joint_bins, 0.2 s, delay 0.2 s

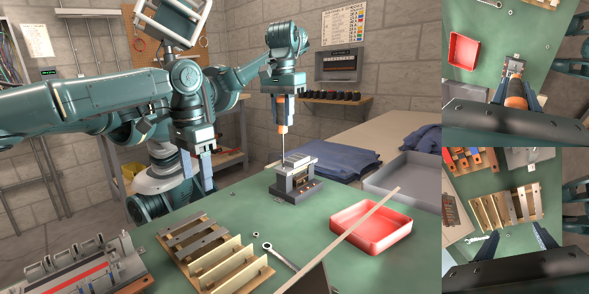R joints 116 68 -99 135 -73 94 -4, 308 -241 172, 0 0 -100, -95 32 0, 70. L joints 117 21 -94 101 116 -90 -28, 389 30 236, 0 -1 -100, -96 29 -1, 29. Torso joints 374. Base. Camera 643 -582 401, -58 75 -33, 81 58 -10

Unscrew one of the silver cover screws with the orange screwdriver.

128 128 128 128 128 128 128 163 139 126 115 128 139 137 212 0 128 128 128 128
